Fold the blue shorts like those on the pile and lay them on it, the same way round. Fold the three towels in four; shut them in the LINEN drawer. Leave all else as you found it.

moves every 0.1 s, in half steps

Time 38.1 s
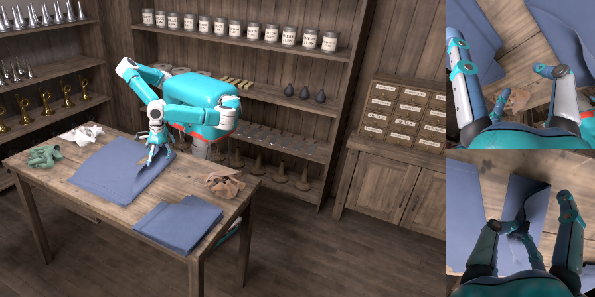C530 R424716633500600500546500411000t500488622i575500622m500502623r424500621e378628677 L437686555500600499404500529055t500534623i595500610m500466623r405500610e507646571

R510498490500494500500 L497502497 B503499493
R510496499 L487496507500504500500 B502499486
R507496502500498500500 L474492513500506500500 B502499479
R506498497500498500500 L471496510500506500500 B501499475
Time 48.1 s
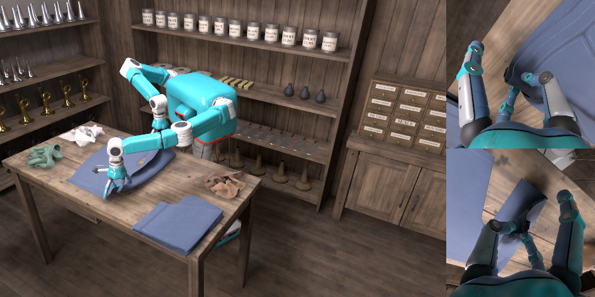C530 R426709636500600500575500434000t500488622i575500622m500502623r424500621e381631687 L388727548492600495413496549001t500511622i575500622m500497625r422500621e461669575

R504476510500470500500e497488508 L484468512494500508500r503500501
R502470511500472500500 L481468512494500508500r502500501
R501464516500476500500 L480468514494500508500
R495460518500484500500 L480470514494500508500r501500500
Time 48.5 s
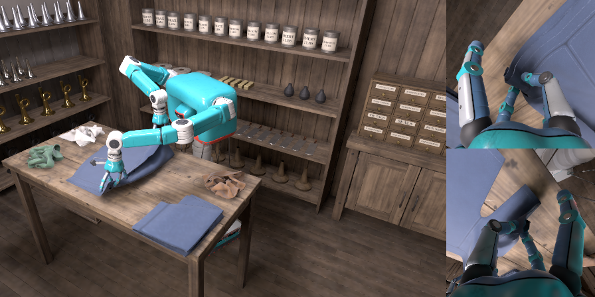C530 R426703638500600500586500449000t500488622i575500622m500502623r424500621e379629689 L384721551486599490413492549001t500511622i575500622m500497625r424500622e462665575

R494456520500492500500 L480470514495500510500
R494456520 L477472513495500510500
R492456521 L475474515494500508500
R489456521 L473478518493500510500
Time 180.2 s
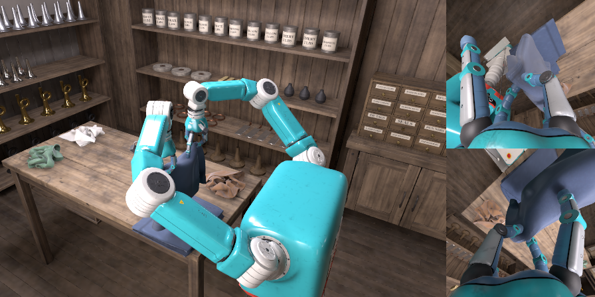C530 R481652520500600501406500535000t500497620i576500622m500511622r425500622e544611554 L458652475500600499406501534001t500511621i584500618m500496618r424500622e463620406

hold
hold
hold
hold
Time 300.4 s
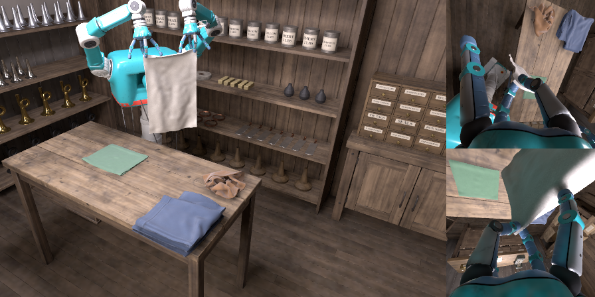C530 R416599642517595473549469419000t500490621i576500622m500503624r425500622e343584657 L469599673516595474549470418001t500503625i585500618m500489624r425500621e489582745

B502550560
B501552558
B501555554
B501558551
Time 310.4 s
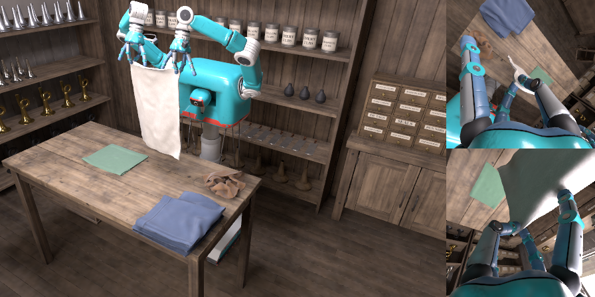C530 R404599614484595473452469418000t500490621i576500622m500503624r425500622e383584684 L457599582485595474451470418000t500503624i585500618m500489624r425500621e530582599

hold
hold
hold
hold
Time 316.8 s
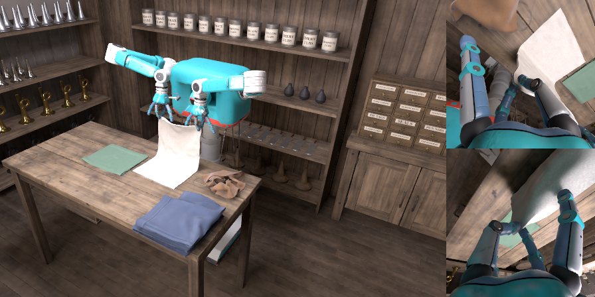C530 R424681645490598482452480415000t500490621i576500622m500503624r425500622e364611681 L477682615496600492451491413000t500502624i585500618m500489624r425500621e537609580

R509516519 L508514517
R507510513 L507510513
R505504509
hold
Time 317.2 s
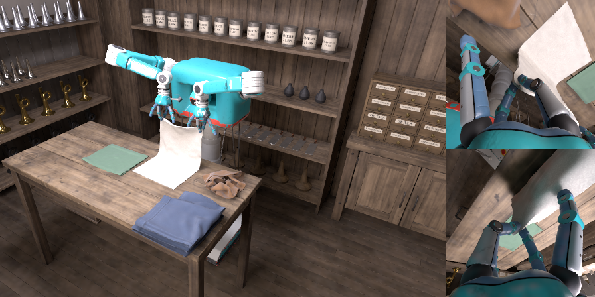C530 R426684648490598482452480415000t500490621i576500622m500503624r425500622e365612680 L479685618496600492451491413000t500502624i585500618m500489624r425500621e536609580

hold
hold
hold
hold
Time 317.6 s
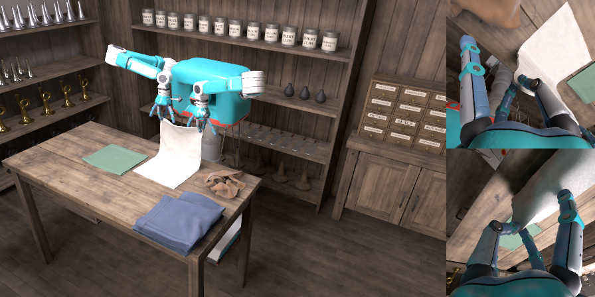C530 R426684648490598482452480415000t500490621i576500622m500503624r425500622e365612680 L479685618496600492451491413000t500502624i585500618m500489624r425500621e536609580

hold
hold
hold
hold
R500498500499500501500
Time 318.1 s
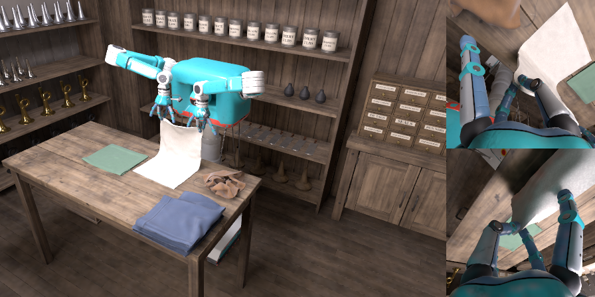C530 R426684648490598482452480415000t500490621i576500622m500503624r425500622e365612680 L479685618496600492451491413000t500502624i585500618m500489624r425500621e536609580

hold
hold
hold
hold
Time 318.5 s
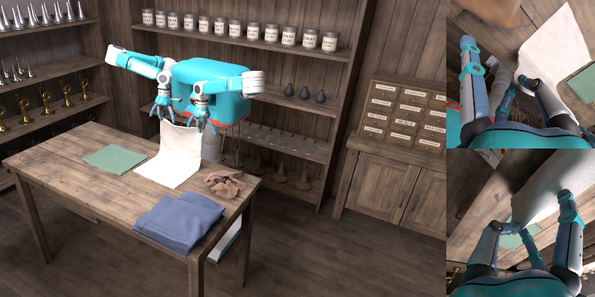C530 R426684648490598482452479415000t500490621i576500622m500503624r425500622e365612679 L479685618496600492451491413000t500502624i585500618m500489624r425500621e536609580

hold
R497500497501500499500 L497500497
R495504491503502497500 L493504490501500499500
R489508483506502497500 L489508483503500497500
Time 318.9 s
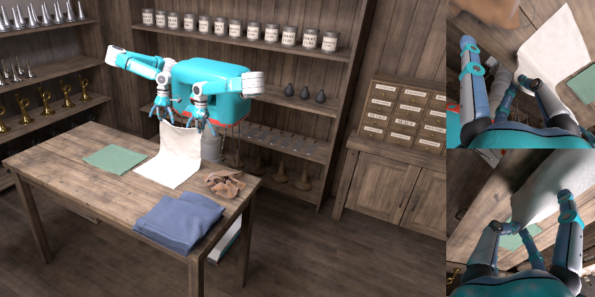C530 R425685646491598483451481415000t500490621i576500622m500503624r425500622e364613680 L478686616496600493451492413000t500502624i585500618m500489624r425500621e536609580

R484512477506500497500 L487512477504502499500
R481514471507502496500 L483514470506502497500
R480516470509502495500 L480514467506500497500
R478518468509500495500 L480516467504500496500
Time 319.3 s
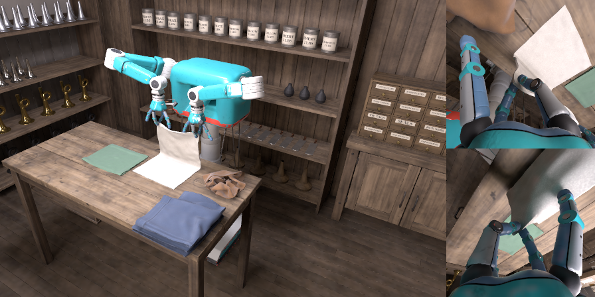C530 R421689640494599490450488414000t500490621i576500622m500503624r425500622e363617680 L474689609498600497450497413000t500502624i585500618m500489624r425500621e536614578

R477518467510502496500 L478516465504502496500
R478516465510502496500 L478516465506502497500
R480516467509502495500 L480516467506502497500
R478518468509500495500 L480518467506502497500
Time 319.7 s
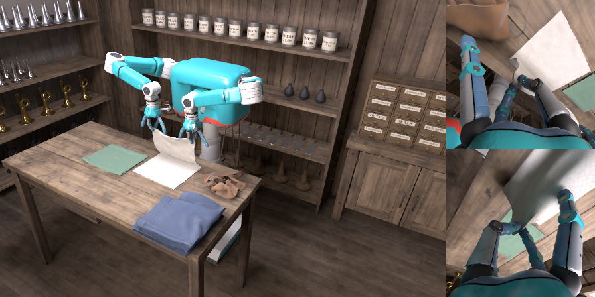C530 R416693632498600497449496414000t500490621i576500622m500503624r425500622e362621678 L469693602501600502449502414000t500502624i585500618m500489624r425500621e534618577

R478520468509500495500 L478518468506502497500
R480522470509502495500 L478520468506500497500
R481524471509502495500 L481520468506500497500
R481524471507502496500 L483524470506502495500
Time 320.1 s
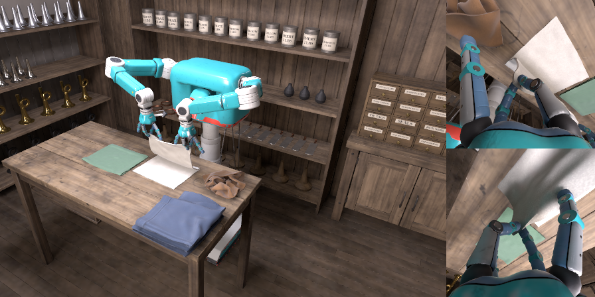C530 R411698625502600504448505415000t500490621i576500622m500503624r425500622e363627676 L464698595504600507449508414000t500502624i585500618m500489624r425500621e531623576

R482526473507502496500 L482526473506502495500
R482528475507500496500 L484528474506500497500
R484532477507500496500 L484530474506500497500
R484530477507502496500 L484530474506502497500
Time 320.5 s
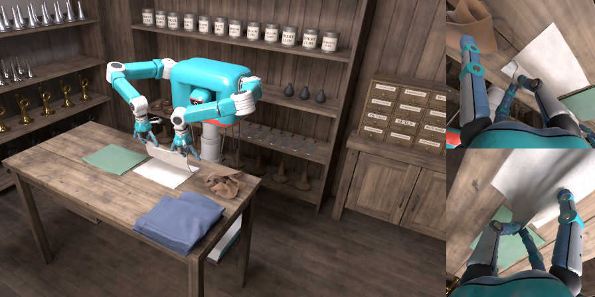C530 R408705620506599510448511415000t500490621i576500622m500503624r425500622e364633673 L460705589507599512449514415000t500502624i585500618m500489625r425500621e526630576

R482530475507502496500 L482528475507502496500
R482530475507500496500e516524479 L482530475506502495500
R484532477507500496500e516522482 L484530474504502496500m500539466
R484530477507502496500 L484530474506500497500
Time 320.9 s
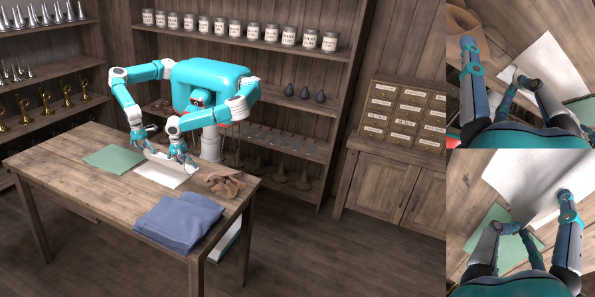C530 R404712614509598516448518417000t500490621i576500622m500503624r425500622e367638669 L457712583510598516448519417000t500502624i585500618m500488625r425500621e521636577

R484530477507502496500 L484528474506500497500
R484532477507500496500 L485532478507502496500
R485532478507500496500 L487532477506502495500
R488534481507502496500 L488534478504500496500
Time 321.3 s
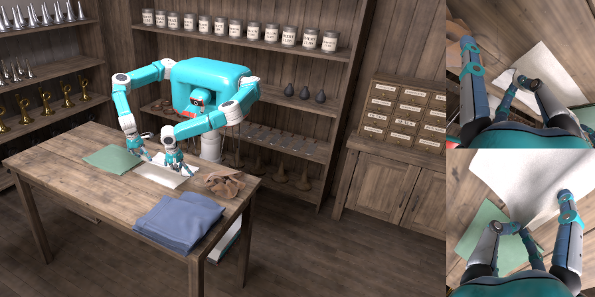C530 R401720609513597521448525418000t500490621i576500622m500503624r425500622e372645664 L453720578514597521448525418000t500502624i585500618m500488625r425500621e514643579

R488536481506502495500 L488536481506500497500
R488538484506500497500 L489538483507500496500
R491538487506500497500 L491536484506500495500
R493534490506500497500 L493534490504500496500
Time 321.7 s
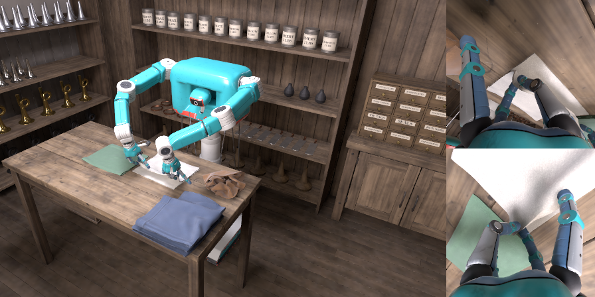C530 R398729606516595526448531420000t500490621i576500622m500503624r425500622e379653660 L451728574517595526449531420000t500502624i585500618m500488625r425500621e507652583

R495528491504500496500 L495530491504500499500
R495520494503500497500 L496522493503500497500
R496514496 L496514496
L499504499500502500500
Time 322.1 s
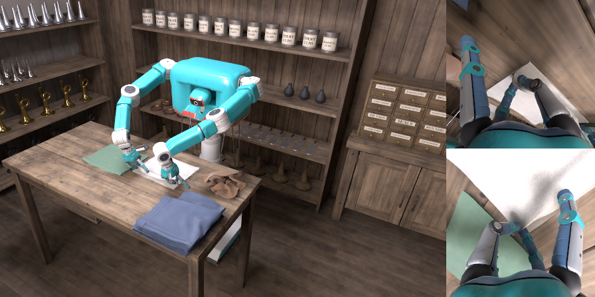C530 R397733604518594528449534421000t500490621i576500622m500503624r425500622e384658658 L449733572518594528450534420000t500502624i585500618m500488625r425500621e501657588

R501500501 L503500500
L501498501500500500500
hold
hold
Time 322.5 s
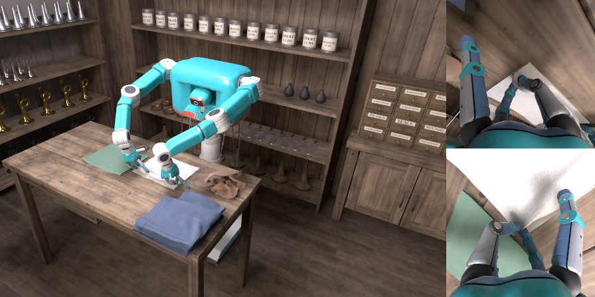C530 R397733604518594528449533421000t500490621i576500622m500503624r425500622e385659658 L449733572518594529450534421000t500502624i585500618m500488625r425500621e501658588

hold
L503496500
Rt500519486i501500499m500469471r498500499 Lt500476481i501500499m500536471r498500499
R500496500501500499500t500507494i509500495m500487487r490500495 Lt500493492i504500497m500519486r492500496
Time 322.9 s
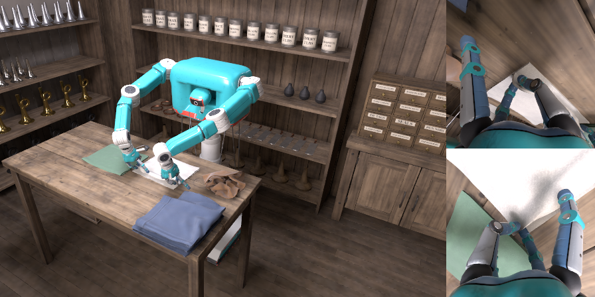C530 R397733604518594528449533421000t500490621i576500622m500503624r424500622e385659658 L450733572518594529450534421000t500502624i584500618m500488625r424500621e501658588

Rt500491501i515500491m500512498r488500494 L501494501t500515500i509500493m500496497r484500491
R501494501t500486502i515500491m500520500r486500491 Lt500520500i510500492m500487499
R500494500t500483503i511500492m500522500r490500493 L500494500t500521500m500484500r489500493
R500492500t500490502i508500493m500516502 L500494500m500487501r492500494
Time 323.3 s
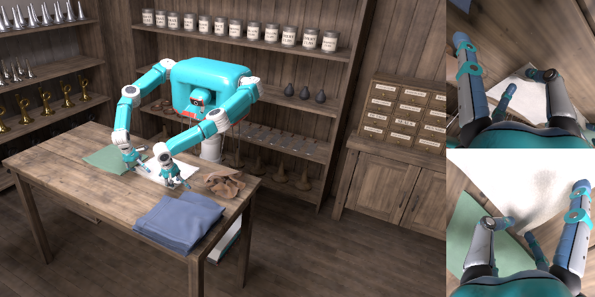C530 R397733604519594529449534421031t500476623i592500612m500521622r410500614e385659657 L450733572518594528450534421030t500522623i590500614m500478623r409500613e501657588

R503494500501498501500t500497501m500507501r495500496 L500494500t500505500i504500497m500494501r494500495
R500494500t500501500i504500497m500501501 Lm500499500
R500494500i501500499r497500497 L500494500
Ri501500500m500499500r497500497 L500494500501500499500i503500497m500501500
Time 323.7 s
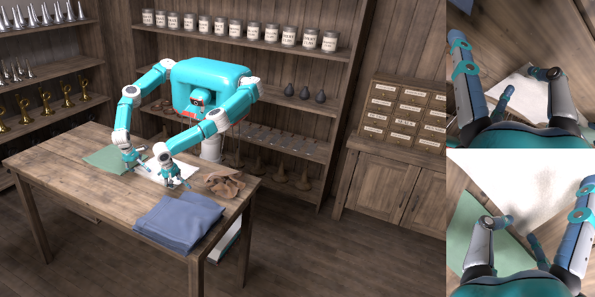C530 R397732604518594529450534421035t500476623i596500609m500525623r407500611e386658657 L450732572518594529450534421036t500524623i593500611m500475623r404500609e501657588

Rr497500497 Li503500497
R501496501r498500498 Li503500497
Li502500498
hold
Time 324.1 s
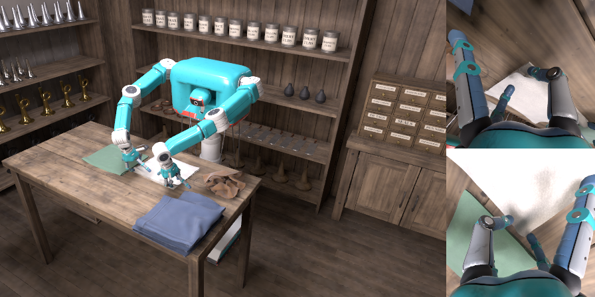C530 R397732604518594529450534421035t500476623i597500608m500524623r408500612e386658657 L450732572519594529450535421035t500524623i592500612m500476623r404500608e500657589

Rr496500496
R501490501 L501492501499500501500i504500496
R500480500497500500500 L501482501497500503500
R499464499496500501500 L500468500496500504500
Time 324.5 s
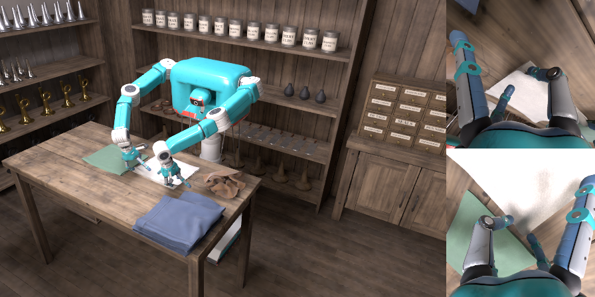C530 R397730603518594528450533420035t500476623i596500608m500524623r408500612e385657657 L450730572518594528449533420035t500524623i592500612m500476623r404500608e501656587

R497450500493502504500 L499456499496500504500
R498438507491502505500e456448520 L499446499493500504500
R498428518489500505500e445438529 L499438501491500505500
R499428534489500505500e441438542 L501432507490500507500
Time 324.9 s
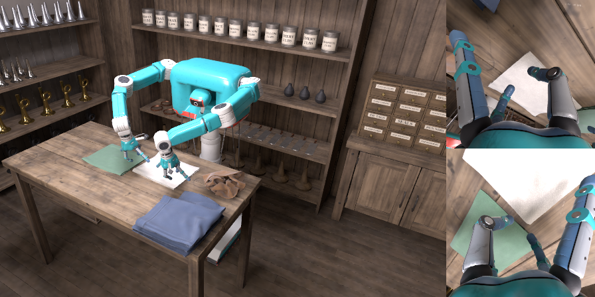C530 R396716605514597521448525418035t500476623i596500608m500524623r408500612e376647661 L449718571514596522448527419035t500524623i592500612m500476623r404500608e507648583

R500430547489500505500 L501430513488500508500
R501438554490500507500 L504434519488500508500
R501436554490500507500 L506432519488500508500
R501436554491500505500 L506434519490500507500e529446492
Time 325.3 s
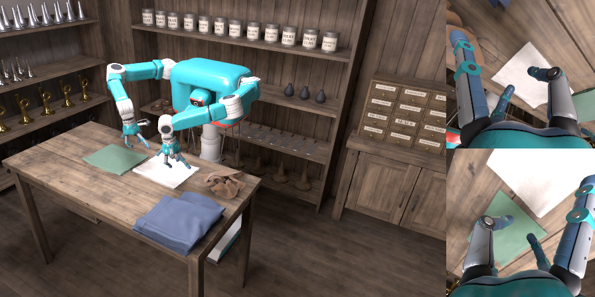C530 R396703616509599513447516417035t500476623i596500608m500524623r408500612e364635673 L450704574508599514447516417035t500524623i592500612m500476623r404500608e514636579

R501438554490500507500 L505434520490500507500e521446496
R501438554490500507500 L505434520490500507500
R501438554490500507500 L505434520488500508500
R501442551491500505500 L505438517490500507500
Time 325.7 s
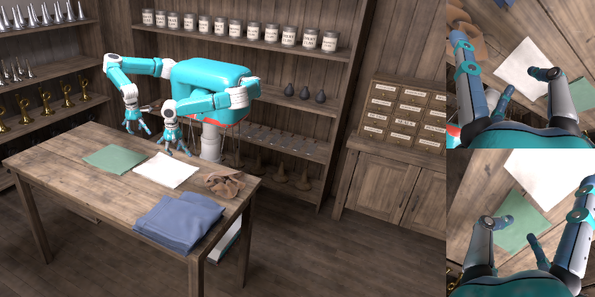C530 R396690627503600505446506416035t500476623i596500608m500524623r408500612e357625685 L451691578503600505446506416035t500524623i592500612m500476623r404500608e520625578

R500446544491500505500 L504444516491500505500
R499458537493500504500 L504454513493500504500
R501468527 L504466510494500503500
R502480517499500501500 L501478507496500501500
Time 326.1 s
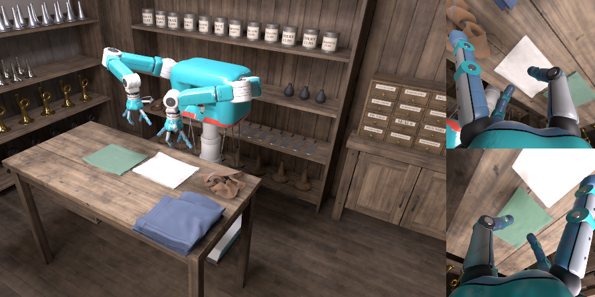C530 R395682634501600500446501416035t500476623i596500608m500524623r408500612e355619693 L451682580500600500446500416035t500524623i592500612m500476623r404500608e523618579

R501490507 L501490504499500501500
R500496503
hold
hold
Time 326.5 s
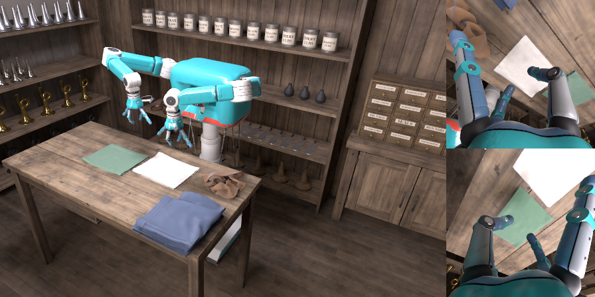C530 R395682635501600500446501416035t500476623i596500608m500524623r408500612e355618694 L451682580500600500446500416035t500524623i592500612m500476623r404500608e523617579

hold
Re493530498
Re487552498
R501498501e489564494
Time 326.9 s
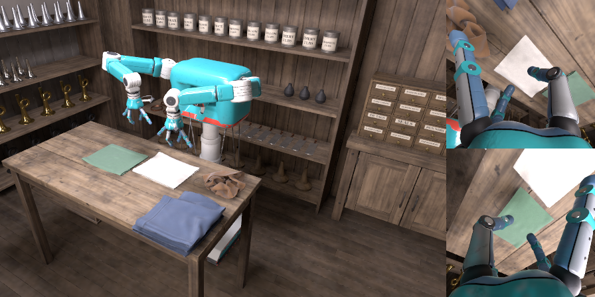C530 R395682635501600500446501416035t500476623i596500608m500524623r408500612e353624694 L451682580500600500446500416035t500524623i592500612m500476623r404500608e523618579

Re492562494
Re495562494
Re497564491 Le499504499
Re502566490
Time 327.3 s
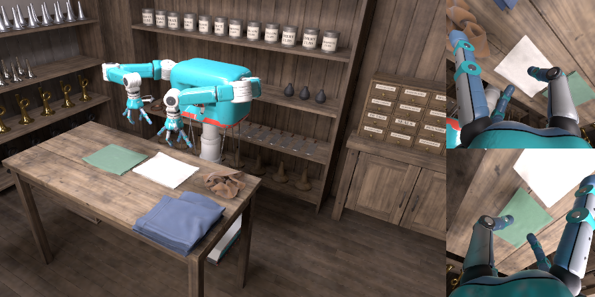C530 R395681635501600500446501416035t500476623i596500608m500524623r408500612e352638692 L451682580500600500446500416035t500524623i592500612m500476623r404500608e523618579

Re505566490
R503500500e510570485
Re515568483
R501496501t500498500m500501500e519564482 Lt500501500m500498500
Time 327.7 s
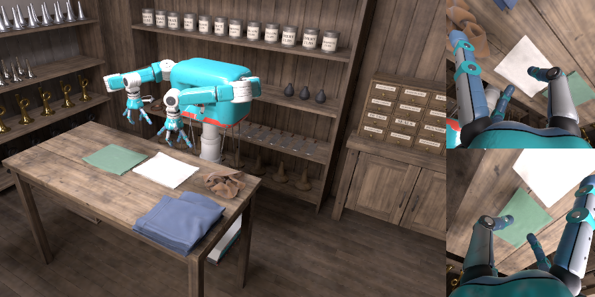C530 R395682635501600500446501416035t500476623i596500608m500524623r408500612e354652690 L451682580500600500446500416035t500524623i592500612m500476623r404500608e523618579

R495498510499500501500m500502500e506542503 L500498503500502500500t500505500m500495500
R489502521497498503500t500498500e489502524 L498500504500506500500
R478504535497498503500e480496543 L496500504500510500500
R469508549497500503500e477508560 L494502505500512500500
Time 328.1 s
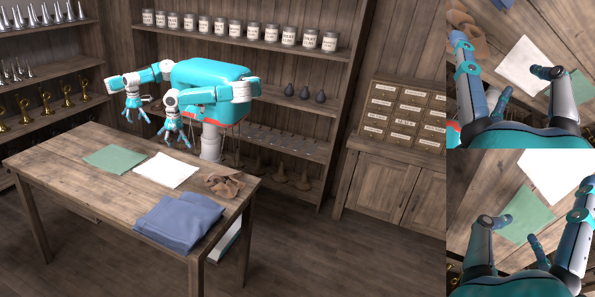C530 R392683640499600499446499416039t500474623i596500608m500526623r408500612e353656694 L451682581500600500442500419044t500529623i592500612m500471623r404500608e523618579

R461510561494500503500 L491504505500514500500
R455512569493498504500 L490504507500518500500
R451514573493498504500 L490504507500520500500
R451514573493498504500 L491504505499520501500
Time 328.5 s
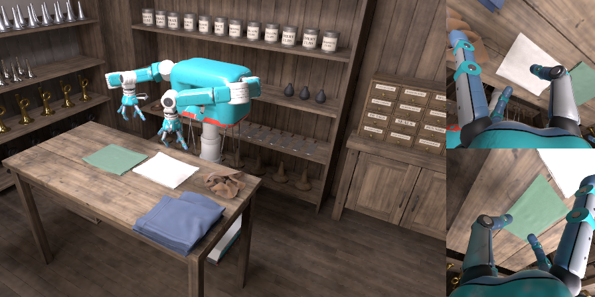C530 R381686654497600493447492415039t500474623i596500608m500526623r408500612e348657713 L448684582500600500432500427045t500529623i592500612m500471623r404500608e521620579

R452512575493498504500 L491504505499520501500
R452512575494498505500 L490504507500520500500
R452514575494498505500 L490504507500518500500
R451514573493500504500 L491504505500518500500
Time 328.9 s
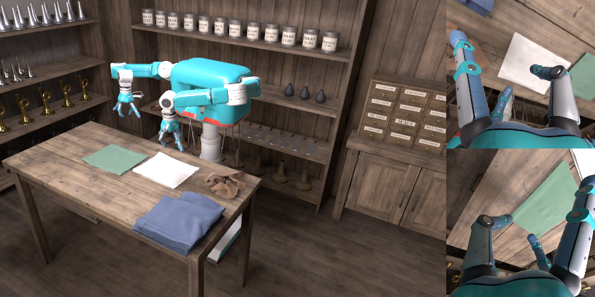C530 R371690670493599488449486415039t500474623i596500608m500526623r408500612e348650740 L446686583500600500422500438045t500529623i592500612m500471623r404500608e518621580

R458512561493500504500e528440603 L493504504500516500500
R472508543e525448564 L496502504500512500500
R479506533499500501500e523446547 L497502503500508500500
R481504529499500501500e524442540 L497502503500508500500
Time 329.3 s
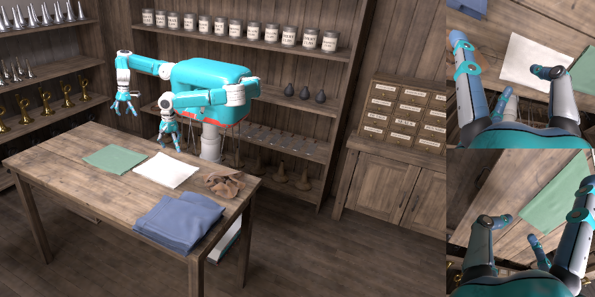C530 R364692679491598485449482416039t500474623i596500608m500526623r408500612e353637757 L445687583500600500417500445045t500529623i592500612m500471623r404500608e517623580

R481502529497498503500e523464536 L496498504499508501500
R481506535496498501500e523510545 L496500504499508501500
R473508542496498501500 L494502503500510500500
R467510547496500504500 L493504504500512500500
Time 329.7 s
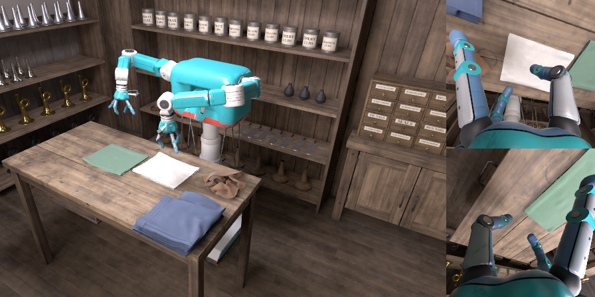C530 R359694686490598481451479415039t500474623i596500608m500526623r408500612e358638767 L443687584500600500413500451045t500529623i592500612m500471623r404500608e516623580

R463510554494500505500 L491502505500514500500
R457512565494500505500 L493504504500518500500
R452514572494500505500 L491504505500520500500
R452514575494498505500 L490504507500520500500
